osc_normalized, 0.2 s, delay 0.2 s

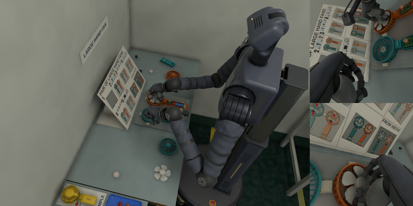R 500 -61 34, 3 -1 -100, 95 -32 3, 12, tips 17 28 106, 17 65 108, 6 45 63, -10 43 56, -22 42 51. L 421 185 138, 28 21 -94, -70 71 -5, 0, tips 17 -40 106, 19 -52 108, 7 -44 68, -10 -42 60, -21 -41 55. Base. Camera 159 880 1169, 22 -61 -76, -91 -40 6

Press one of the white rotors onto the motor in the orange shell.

[0.000, 0.002, -0.034, 0.000, 0.000, 0.000, 1.00, 0.000, 0.000, 0.000, 0.000, 0.000, 0.000, 0.000, 0.000, 0.000, 0.000, 0.000, 0.000, 0.000, 0.000, 0.000, 0.000, 0.000, 0.000, 0.000, 0.000, 0.000, 0.99, 0.000, 0.000, 0.000, 0.000, 0.000, 0.000, 0.000, 0.000, 0.000, 0.000, 0.000, 0.000, 0.000, 0.000, 0.000, 0.000, 0.000, 0.000]
